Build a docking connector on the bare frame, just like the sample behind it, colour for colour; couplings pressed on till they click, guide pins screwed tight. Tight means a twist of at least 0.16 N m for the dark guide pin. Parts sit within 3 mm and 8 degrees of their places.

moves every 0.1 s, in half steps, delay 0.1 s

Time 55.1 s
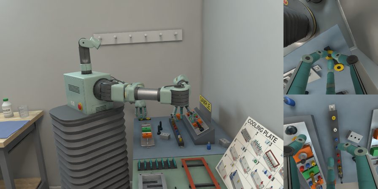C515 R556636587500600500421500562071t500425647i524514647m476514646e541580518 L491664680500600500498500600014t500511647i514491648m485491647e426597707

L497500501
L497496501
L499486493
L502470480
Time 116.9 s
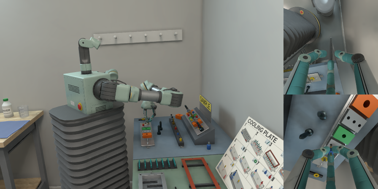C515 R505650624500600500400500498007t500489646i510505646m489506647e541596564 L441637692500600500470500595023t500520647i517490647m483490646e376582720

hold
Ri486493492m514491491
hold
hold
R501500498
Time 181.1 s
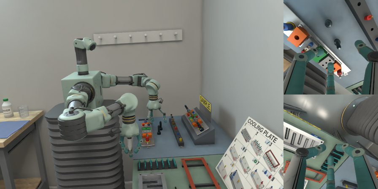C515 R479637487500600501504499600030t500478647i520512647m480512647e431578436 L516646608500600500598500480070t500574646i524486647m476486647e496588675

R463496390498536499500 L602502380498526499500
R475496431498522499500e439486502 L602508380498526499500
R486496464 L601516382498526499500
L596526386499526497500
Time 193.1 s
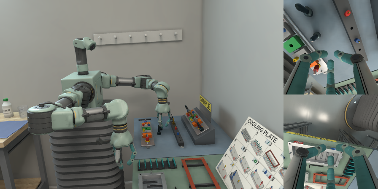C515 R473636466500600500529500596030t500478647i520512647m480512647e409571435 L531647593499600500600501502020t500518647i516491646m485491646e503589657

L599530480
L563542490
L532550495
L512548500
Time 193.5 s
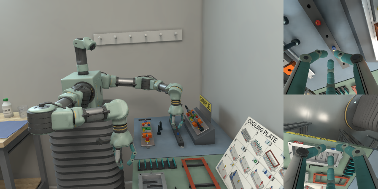C515 R473637466500600500529500596030t500478647i520512647m480512647e409571435 L549651589499600500600501502020t500518647i516491646m485491647e505588645

L502544501
L499534502e494534490
Le495524493
hold
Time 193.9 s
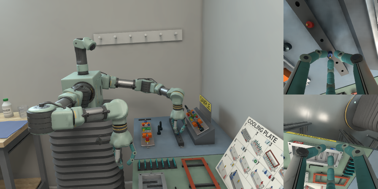C515 R473636466500600500529500596030t500478647i520512647m480512647e409571435 L551659589500600500600500502020t500518647i516491646m485491647e505593642

L496500503
hold
hold
hold
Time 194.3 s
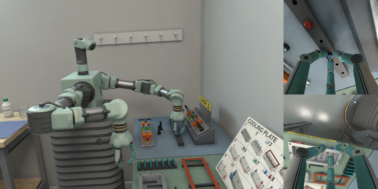C515 R473636466500600500529500596030t500478647i520512647m480512647e409571435 L550660589501600500600499502020t500518647i516491646m485491647e504595642

hold
Lt500495500i497502501m504503500
Lt500494500m505503500
Lt500494499i496502500m505503499
Lt500494499i495503499m506503499
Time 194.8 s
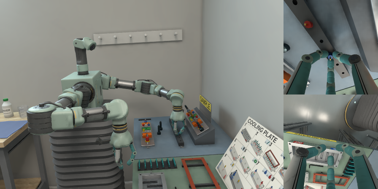C515 R473636466500600500529500596030t500478647i520512647m480512647e409571435 L550660589501600500600499502012t500513647i513492647m488493647e504595642

Lt500499499i498501499m501501499
Lt500496498i493504497m506504497
Lt500492495i488507493m511506493
Lt500489494i485509491m515508491
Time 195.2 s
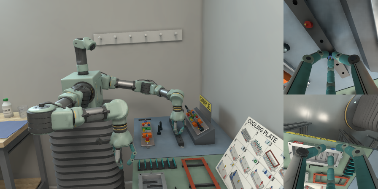C515 R473636466500600500529500596030t500478647i520512647m480512647e409571435 L550660589500600500600500502009t500512646i512493647m490495647e504595642

hold
Lt500490495i487508492
L499494502m513507492
L499476502
L496456503
L483440506
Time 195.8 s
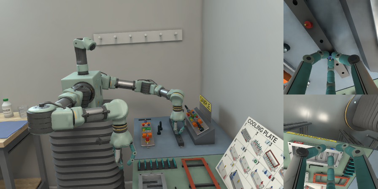C515 R473636466500600500529500596030t500478647i520512647m480512647e409571435 L550660589500600500600500502007t500511646i511493647m490495646e504595642

L464434512
L430438518
L401444525
L377454532
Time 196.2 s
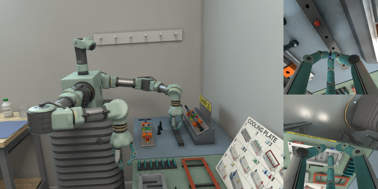C515 R473636466500600500529500596030t500478647i520512647m480512647e409571435 L547651590501600500600499502007t500511646i511494647m490495646e505589647

L363464535
L355474538
L351484536
L354496535
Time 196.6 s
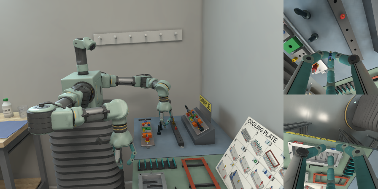C515 R473636466500600500529500596030t500478647i520512647m480512647e409571435 L527645594501600500600499502007t500511646i511494647m490495646e502588660

L364508534e478532547
L388524529
L417534522
L449532513
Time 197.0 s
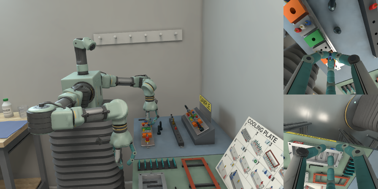C515 R473636466500600500529500596030t500478647i520512647m480512647e409571435 L506645599501600500600499502007t500511646i511494647m490495646e499591669

L475524507
hold
L496504503
hold
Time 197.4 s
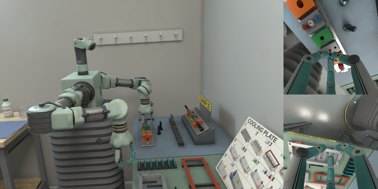C515 R473636466500600500529500596030t500478647i520512647m480512647e409572435 L500650600501600500600499502007t500511646i511494647m490495646e497595670

hold
hold
L496500503501500503500
L496504503500500504500
L496508503
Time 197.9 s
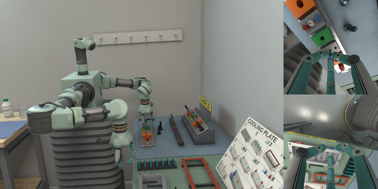C515 R473636466500600500529500596030t500478647i520512647m480512647e409572435 L500650601500600500600500502007t500511646i511494647m490495646e497596670

L498510503
L498512503
L498512503
L499512502
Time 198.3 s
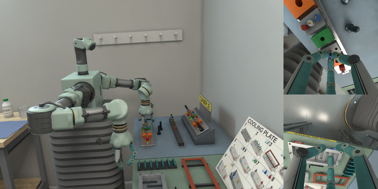C515 R473636466500600500529500596030t500478647i520512647m480512647e409572435 L500652601498600500600502502007t500511646i511494647m490495646e497597671

L499512502i487509491m514506492
L499512502
L497512501
L497512501
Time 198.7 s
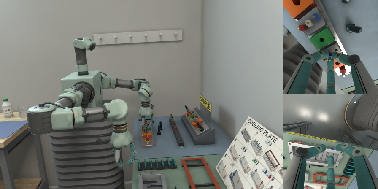C515 R473636466500600500529500596030t500478647i520512647m480512647e409572435 L500654601498600500600502502007t500511646i512494646m491495646e496598671

L497512501
hold
L498504503
hold
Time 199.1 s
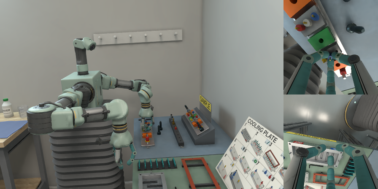C515 R473636466500600500529500596030t500478647i520512647m480512647e409572435 L500656601498600500600502502007t500511646i512494646m491495646e496599671

hold
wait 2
L497498501t500495498i493504497m507504497
Lt500499500i499500500m501500500
Lt500501500i501499500m499499500
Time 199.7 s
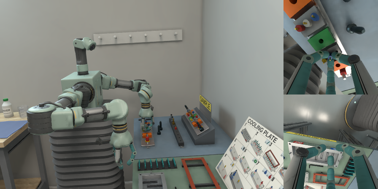C515 R473636466500600500529500596030t500478647i520512647m480512647e409572435 L500656601498600500600502502008t500511646i512494646m490495646e496600671

Lt500503499i502499499m498499499
Lt500504499i503499499m497498499
Lt500503500
Li501499500m497498500
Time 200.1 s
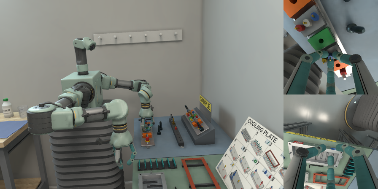C515 R473636466500600500529500596030t500478647i520512647m480512647e409572435 L500656601498600500600502502013t500514646i514492646m488493646e496600671

Lt500502501
L498486503m498499501
L498464503
L507446504t500501500
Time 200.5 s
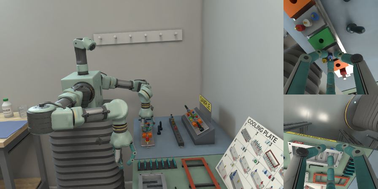C515 R473636466500600500529500596030t500478647i520512647m480512647e409572435 L500656601498600500600502502018t500517647i515491646m485491646e496600671

L519438506i500500501
L545444509
L577454518
L605468525
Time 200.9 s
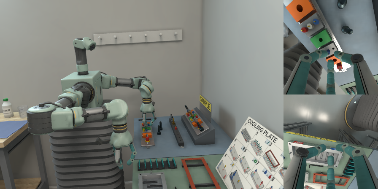C515 R473636466500600500529500596030t500478647i520512647m480512647e409572435 L504647601499600500600501502020t500518646i515491647m485491647e497594671

L626478529
L636492531499500497500
L641500531
L641512531
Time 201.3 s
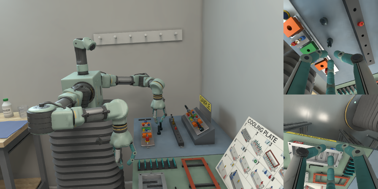C515 R473636466500600500529500596030t500478647i520512647m480512647e409572435 L523644605498600500600502502019t500518646i515491647m485491647e498588671

L636522531
L620534528
L593544522
L560550515
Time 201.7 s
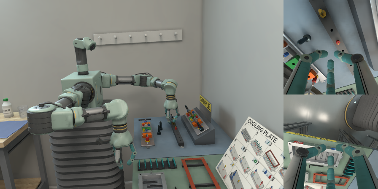C515 R473636466500600500529500596030t500478647i520512647m480512647e409572435 L544648610498600500600502502019t500518646i515491647m485491647e501586666

L531552510
L511550504
L501546503
L497534501
